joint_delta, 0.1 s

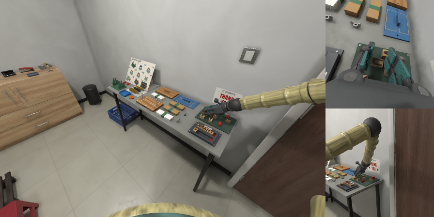R joints 127 47 17 96 29 -16 74, 857 -371 53, 55 52 -65, 68 -73 0, 37. Torso joints 567. Base. Camera 135 -2 641, 79 -2 -61, -2 -100 0

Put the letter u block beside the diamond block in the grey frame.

R492501504498500503496499 B500500500
